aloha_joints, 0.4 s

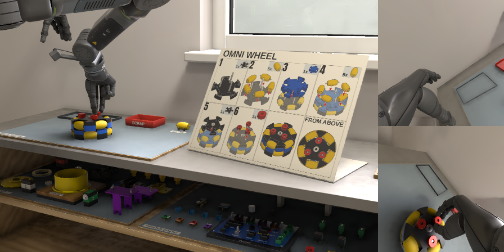R joints 105 33 -124 112 -135 45 -99, 483 -83 83, 0 0 -100, 92 39 0, 18, tips 16 30 124, 24 62 125, 6 63 125, -10 42 56, -22 42 51. L joints 73 25 -39 93 38 -103 37, 590 162 284, 0 0 -100, -100 0 0, 96, tips 15 12 123, 21 -106 124, 4 -106 125, -13 -107 122, -28 -104 102. Torso joints 251. Base. Camera -662 -1024 361, 86 47 -22, 48 -88 -1
[1.270, 0.429, -0.675, 1.627, 0.665, -1.799, 0.651, 1.00, 0.015, 0.012, 0.123, 0.021, -0.106, 0.124, 0.004, -0.106, 0.125, -0.013, -0.107, 0.122, -0.028, -0.104, 0.102, 1.833, 0.581, -2.168, 1.960, -2.362, 0.792, -1.735, 0.19, 0.016, 0.030, 0.124, 0.024, 0.062, 0.125, 0.006, 0.063, 0.125, -0.010, 0.042, 0.056, -0.022, 0.042, 0.051, 0.251, 0.000, 0.000, 0.000]

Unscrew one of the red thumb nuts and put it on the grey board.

[1.269, 0.430, -0.674, 1.628, 0.665, -1.799, 0.651, 1.00, 0.015, 0.012, 0.123, 0.021, -0.106, 0.124, 0.004, -0.106, 0.125, -0.013, -0.107, 0.122, -0.028, -0.104, 0.102, 1.772, 0.488, -2.078, 1.970, -2.351, 1.173, -1.335, 0.32, 0.015, 0.024, 0.124, 0.024, 0.069, 0.125, 0.006, 0.069, 0.125, -0.010, 0.040, 0.062, -0.022, 0.040, 0.055, 0.251, 0.000, 0.000, 0.000]
